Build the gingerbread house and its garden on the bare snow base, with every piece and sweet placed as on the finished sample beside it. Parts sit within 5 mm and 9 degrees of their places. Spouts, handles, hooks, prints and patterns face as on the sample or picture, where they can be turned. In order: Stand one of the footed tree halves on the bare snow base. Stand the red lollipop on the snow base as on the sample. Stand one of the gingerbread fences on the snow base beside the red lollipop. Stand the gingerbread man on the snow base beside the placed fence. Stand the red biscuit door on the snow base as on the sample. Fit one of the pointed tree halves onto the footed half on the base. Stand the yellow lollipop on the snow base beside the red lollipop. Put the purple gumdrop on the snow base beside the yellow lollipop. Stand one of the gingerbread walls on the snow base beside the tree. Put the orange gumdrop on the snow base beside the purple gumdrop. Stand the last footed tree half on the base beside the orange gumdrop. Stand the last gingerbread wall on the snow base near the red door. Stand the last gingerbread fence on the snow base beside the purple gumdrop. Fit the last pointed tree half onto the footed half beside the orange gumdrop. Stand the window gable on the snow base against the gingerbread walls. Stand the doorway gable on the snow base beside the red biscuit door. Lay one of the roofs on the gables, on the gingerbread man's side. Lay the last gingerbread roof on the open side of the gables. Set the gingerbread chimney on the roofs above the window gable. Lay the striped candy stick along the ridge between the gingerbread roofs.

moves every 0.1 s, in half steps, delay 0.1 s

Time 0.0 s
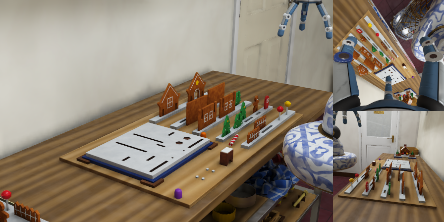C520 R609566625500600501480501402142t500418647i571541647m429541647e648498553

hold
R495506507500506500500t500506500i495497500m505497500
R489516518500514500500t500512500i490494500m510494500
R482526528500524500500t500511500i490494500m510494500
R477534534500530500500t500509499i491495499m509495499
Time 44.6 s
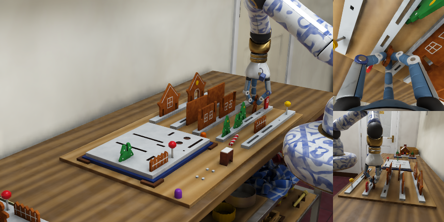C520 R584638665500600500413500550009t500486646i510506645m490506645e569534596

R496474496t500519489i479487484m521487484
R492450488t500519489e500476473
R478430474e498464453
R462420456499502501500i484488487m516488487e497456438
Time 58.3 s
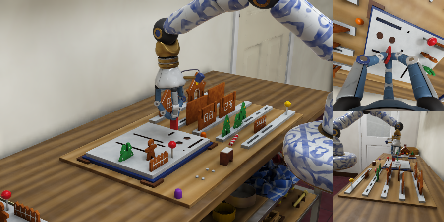C520 R503626585510600498434505425005t500488646i508505645m492505645e558529543

R451532453499478501500m509490493
R473518473499488501500
R493504493499496501500i491488493
hold
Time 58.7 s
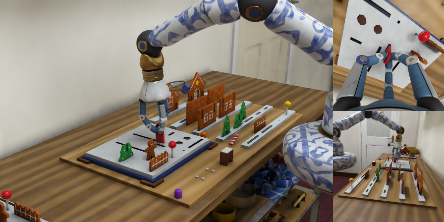C520 R496630578510599498443504418005t500488646i508505645m492505645e554534542

hold
R503502500501502501500m508490493
R504504499503504500500i491489493
R504504499m507490494
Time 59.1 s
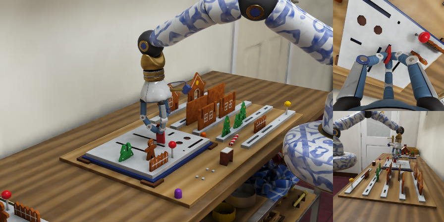C520 R497631578509600499441504419005t500488646i509505645m492505645e555534542

R503506500i492489493
R499506501
R496508501
R496508501
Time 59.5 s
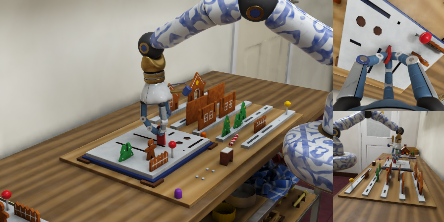C520 R496632578510600499441505419005t500488646i509505645m492505645e554535542

R499508501e497508494
R503508500503500503500
R506510497505500506500
R506508497507500510500
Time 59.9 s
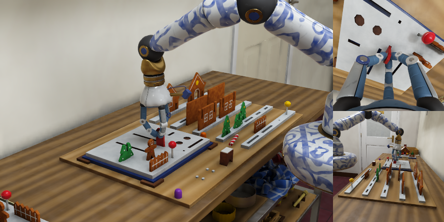C520 R497634578508600501441505419005t500488646i509505645m492505645e554535540

R506508497507500510500
R504506499505500506500
R501502499503500503500
Rm506490494
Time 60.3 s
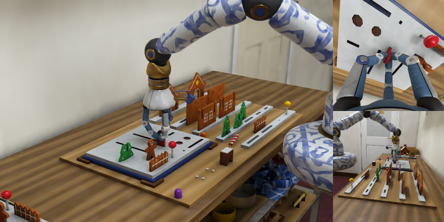C520 R497635578502600504441505420005t500488646i509505645m492505645e556533538

hold
Rt500512494i493493495m505493496
Rt500504498i498497499m502497499
Rt500499500i501500500m500501500
Rt500499500i501500500m499500500
Rt500498500i502501500m498501500
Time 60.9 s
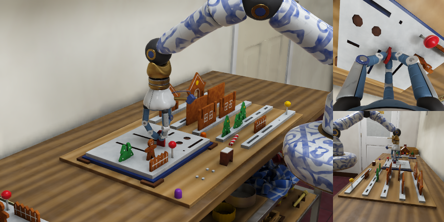C520 R497635578502600504441505420008t500486647i510506645m491507645e556533538

Rt500498500i502501500m498501500
Rt500495499i506503500m494503500
Rt500495500i507504501m493503501
Ri506503501
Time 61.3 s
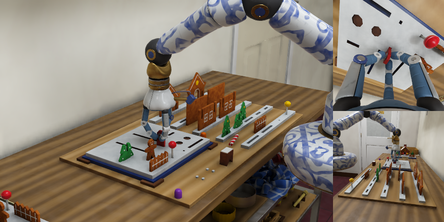C520 R497636578502600504441505420018t500481646i514508645m486509645e556533538

hold
R500494500m498501501
R499474499
R499456499t500497500i503502500m496502500
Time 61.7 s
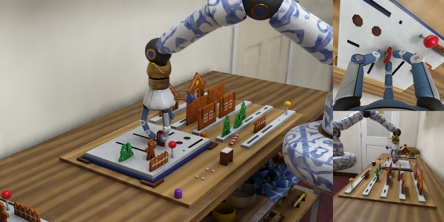C520 R497633578502600504441505420024t500480647i517510646m483510646e557532538

R503454500500504500500t500494500i505503500m495503500
R510464505500510500500t500495500
R524476514500520500500
R536484521500530500500
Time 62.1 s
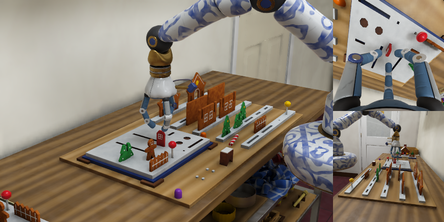C520 R500626579502600504435505424034t500474647i522513646m478513646e560527538

R543492526500536500500e514484495
R544496527500538500500e512486495
R544498527500538500500e513486499
R546498529499538501500e513486502
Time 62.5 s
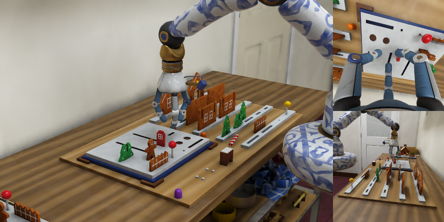C520 R509624584502600503417504445035t500474647i522513646m478513646e563523537

R546498529499538501500
R544498527500538500500
R544500527500538500500
R546500529500538500500
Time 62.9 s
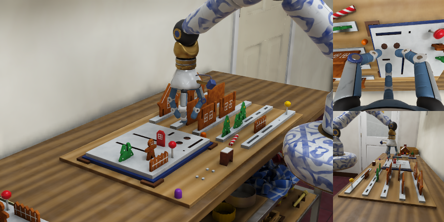C520 R519624590502600502404502470035t500474647i522513646m478513646e566520538

R546500529500540500500
R544500527500540500500
R544500527500538500500
R544498527500538500500e504496502
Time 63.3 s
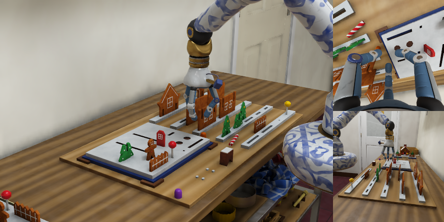C520 R528624596501600501400501499035t500474647i522513646m478513646e568518540

R544498527500538500500e503498500
R546500526500538500500e501498504
R546502529500538500500
R546502529500538500500
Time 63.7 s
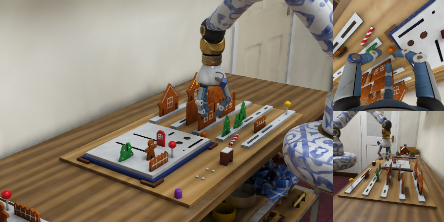C520 R538624602501600500404501528035t500474647i522513646m478513646e569517541

R544500527500538500500
R543500526500536500500
R539502524500532500500
R530504518500526500500
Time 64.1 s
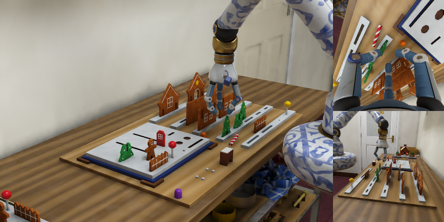C520 R547625607500600500415500552035t500474647i522513646m478513646e569516543

R518504511500516500500
hold
hold
hold
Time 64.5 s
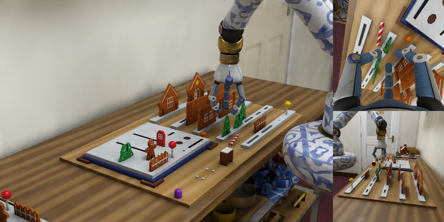C520 R550625609500600500419500558035t500474647i522513646m478513646e569516544

R501514501t500505500i496498500m504497500
R503528503500498500500t500508500i494497500m506496500e481516506
R500540503t500512500i490494500m510494500e478522509
R500542500t500510500i490494500m509495500e480520513
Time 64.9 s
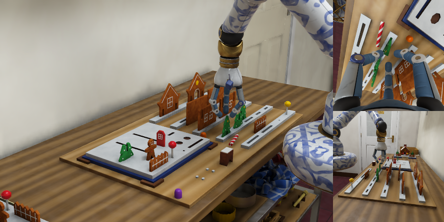C520 R550631609500600500418500557022t500482647i517510646m483510647e566519545

R501526501t500505498i493496497m507496497
Rt500502500i499499500m501499500
Rt500503499i497498499m504498499
Rt500511496i488493494m512493494
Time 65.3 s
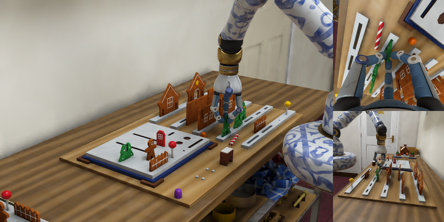C520 R550634609500600500418500557010t500487646i512507646m489507646e565521547

Rt500518491i478487486m521487486
R500498500t500519489i477486484m522486484
R500478500t500517491i481487487m518487487
R497458497t500515492i486489490m514489490
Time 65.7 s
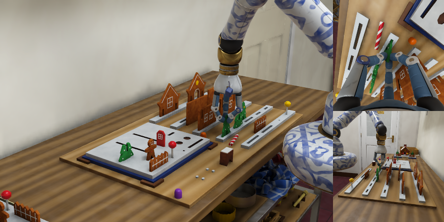C520 R550632609500600500418500557004t500489646i507506645m492506645e566520546

R490452493500494500500t500513493i489490492m512490492
R478458485500486500500t500512494i491491493m510491493
R460466471500476500500t500511494i492491494m509491494
R446472460500468497500i493492495m508492495e507500469
